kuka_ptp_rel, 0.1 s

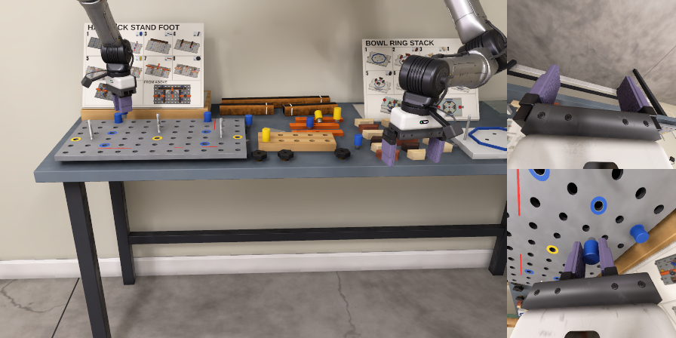R joints -37 80 -88 90 -77 -36 43, -203 -575 117, 0 0 -100, -86 -51 0, 24. L joints 35 17 -61 94 38 -97 59, 446 49 180, 0 0 -100, 0 -100 0, 94. Torso joints 612. Base. Camera 1278 -462 593, -88 18 -44, 20 98 0

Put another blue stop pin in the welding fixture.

R: PTP_REL {A1 0.66, A2 -1.28, A3 0.13, A4 -3.71, A5 -3.50, A6 0.83, A7 2.82}
R: GRIP(0.6)
